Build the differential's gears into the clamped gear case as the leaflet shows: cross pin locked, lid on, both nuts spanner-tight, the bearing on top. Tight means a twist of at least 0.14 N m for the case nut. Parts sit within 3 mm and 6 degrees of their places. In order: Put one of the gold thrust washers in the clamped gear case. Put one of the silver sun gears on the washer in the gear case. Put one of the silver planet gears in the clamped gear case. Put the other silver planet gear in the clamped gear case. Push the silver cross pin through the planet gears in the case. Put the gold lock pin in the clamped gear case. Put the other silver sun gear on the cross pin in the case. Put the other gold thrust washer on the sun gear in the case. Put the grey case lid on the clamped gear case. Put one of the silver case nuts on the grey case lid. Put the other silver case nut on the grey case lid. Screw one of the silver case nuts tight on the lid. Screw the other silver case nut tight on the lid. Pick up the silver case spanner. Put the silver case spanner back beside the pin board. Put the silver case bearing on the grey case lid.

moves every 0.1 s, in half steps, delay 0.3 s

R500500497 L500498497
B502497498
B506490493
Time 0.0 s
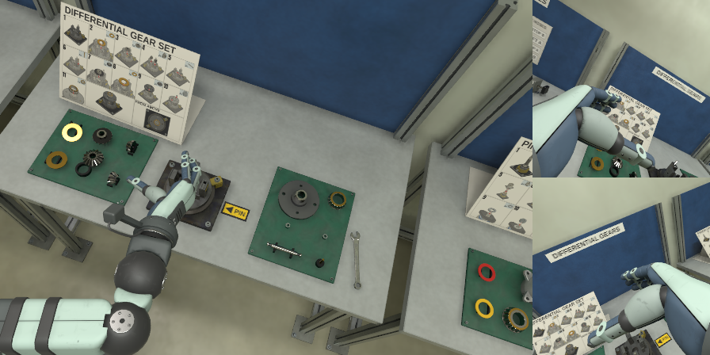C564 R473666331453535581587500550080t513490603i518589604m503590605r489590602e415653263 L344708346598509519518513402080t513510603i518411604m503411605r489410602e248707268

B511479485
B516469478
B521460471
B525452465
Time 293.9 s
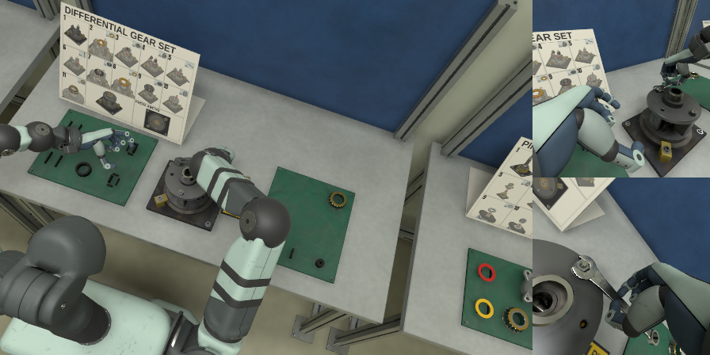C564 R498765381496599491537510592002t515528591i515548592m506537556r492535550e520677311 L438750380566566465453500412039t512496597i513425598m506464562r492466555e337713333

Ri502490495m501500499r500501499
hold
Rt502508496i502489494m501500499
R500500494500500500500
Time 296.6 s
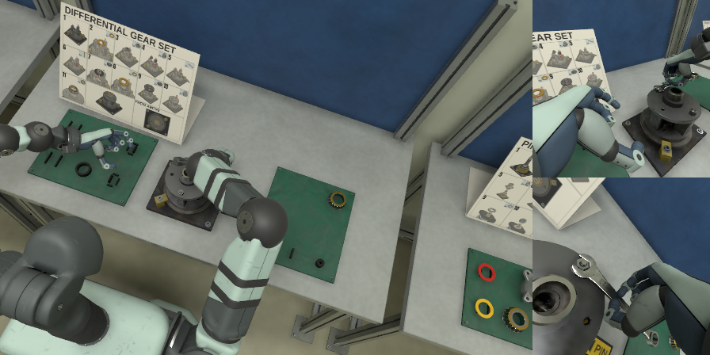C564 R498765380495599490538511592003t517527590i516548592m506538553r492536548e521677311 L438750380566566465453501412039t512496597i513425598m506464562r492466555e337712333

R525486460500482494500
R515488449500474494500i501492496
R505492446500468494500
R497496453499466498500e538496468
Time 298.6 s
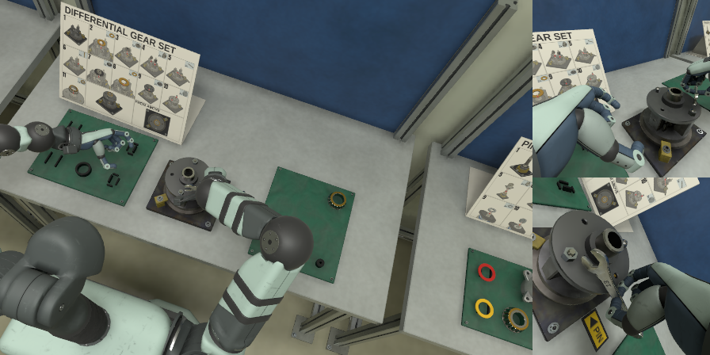C564 R496765365507599491496509600000t516531590i517543591m506538553r491537547e530673300 L438750380566566465453501412039t512496597i513425598m506464562r492466555e337712333

R549496494501480489500
R544506500502474487500
R539512504501470485500
R537516504501468483500
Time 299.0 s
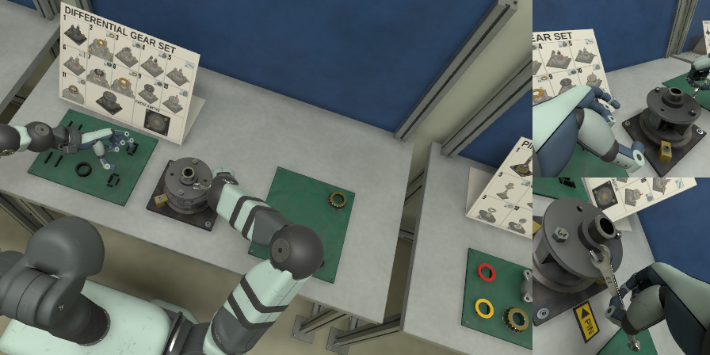C564 R504762364512599492489509599000t518531590i516544591m506538553r491537547e535672295 L438750380566566465453501412039t512496597i513425598m506464562r492466555e337712333

R537518504501468483500t500509494i501493495
R535520505501468483500
R534526506501468483500
R532534506501468485500
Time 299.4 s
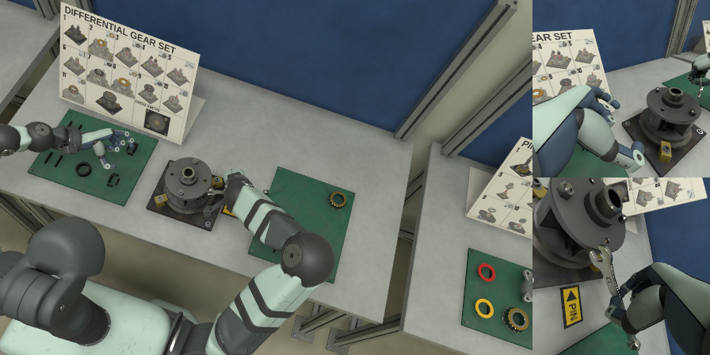C564 R513766365526597498466511593000t518532590i516544592m506538553r491537547e539675294 L438750380566566465453500412039t512496597i513425598m506464562r492466555e337712333

R525552506501470485500e518536523
R518566509501472485500
R511566509502476487500
R508558506503480489500
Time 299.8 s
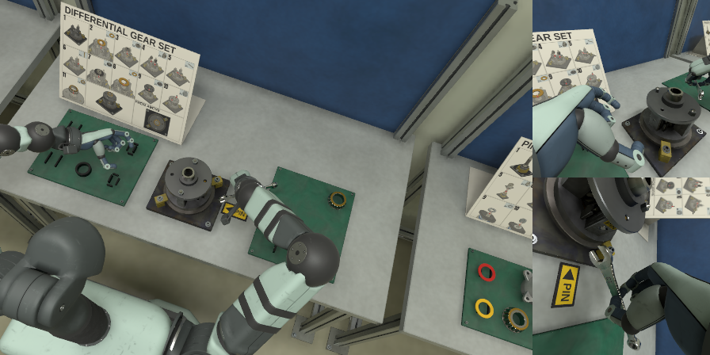C564 R520772367536593505449515584000t518532590i516545591m506538553r491537547e543680297 L438750380566566465453501412039t512496597i513425598m506464562r492466555e337712333

R506542504502486493500
R504530501501490496500
R502514499501494497500
hold
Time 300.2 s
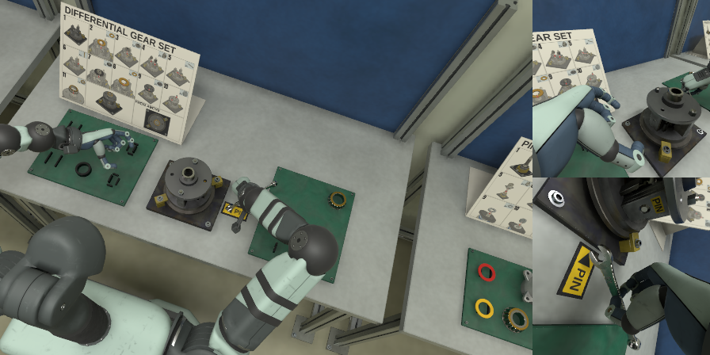C564 R522786370543590513437520575000t518532590i516545591m506538553r491537547e543687303 L438750380566567465453500412039t512496597i513425598m506464562r492466555e337712333

hold
Rt499509495i502492495
hold
hold
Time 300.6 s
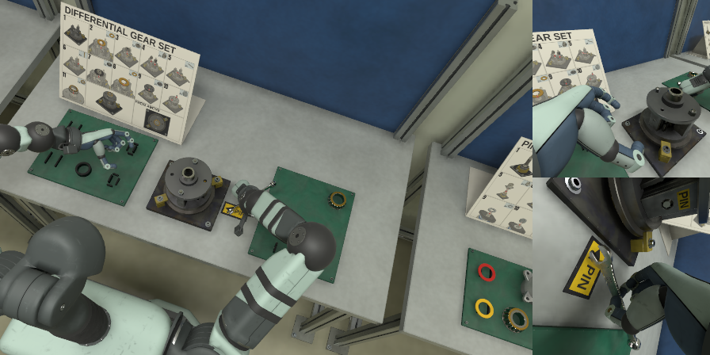C564 R522788370544589514435520573000t518532590i516545591m506538553r491537547e544688304 L438750380566567465453501412039t512496597i513425598m506464562r492466555e337712333

hold
R499500498
hold
hold
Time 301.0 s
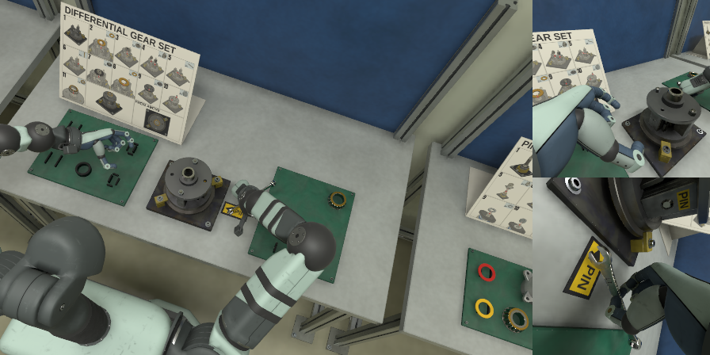C564 R522788370543589514435520573000t518532590i516545591m506538553r491537547e544688304 L438750380566566465453501412039t512496597i513425598m506464562r492466555e337712333

hold
R501498496496492501500
R501500496492482501500
R501500496490474501500
R499502496488468502500
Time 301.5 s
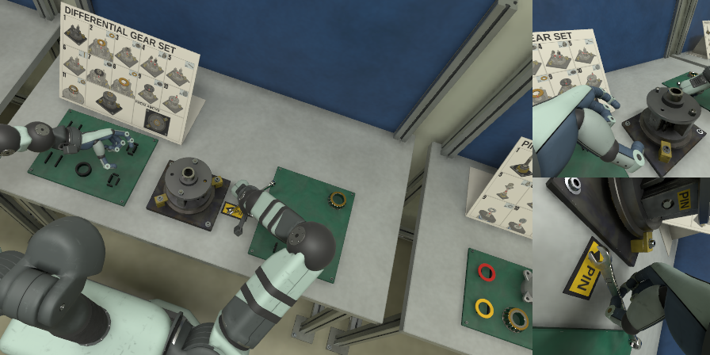C564 R522788370543589514434520573000t518532590i516545591m506538553r491537547e544688304 L438750380566567465453500412039t512496597i513425598m506464562r492466555e337712333

R499502496488466502500
R499504496488468502500
R499506496491474503500t498508495i502491494
R499508496494482502500
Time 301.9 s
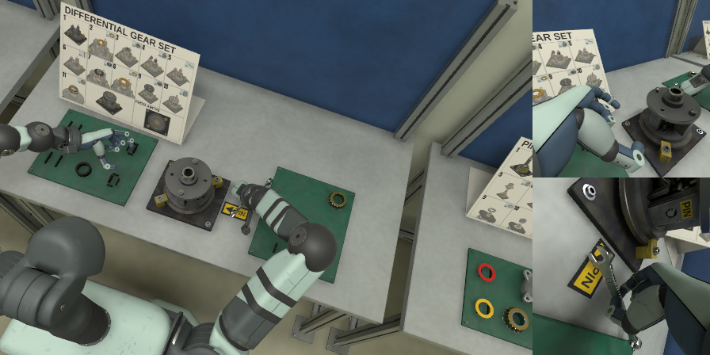C564 R522789370540591515421525556000t518532590i516545591m506538553r491537547e544689305 L438750380566567465453500412039t512496597i513425598m506464562r492466555e337712333

R501510496
R501512497
R499514498500500500500
R499514498
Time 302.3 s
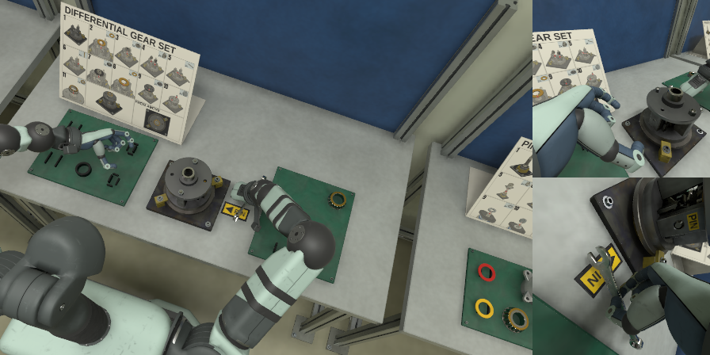C564 R522791370536592516413527540000t516532590i516544591m506538553r491537547e544690306 L438750380566567465453500412039t512496597i513425598m506464562r492466555e337712333

R501508497
hold
hold
hold
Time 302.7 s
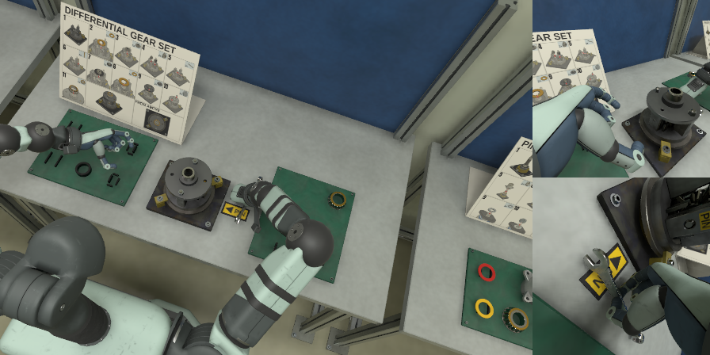C564 R522794370536592516413527540000t516532590i516545591m506538553r491537547e544692307 L438750380566567465453500412039t512496597i513425598m506464562r492466555e337712333

Rt500504498i501495497
R499498498499502503500t500501500i500499500
R499498498497502505500t500499500i500501500
R499498498498502507500
R499498498498502507500t500499500i500501500
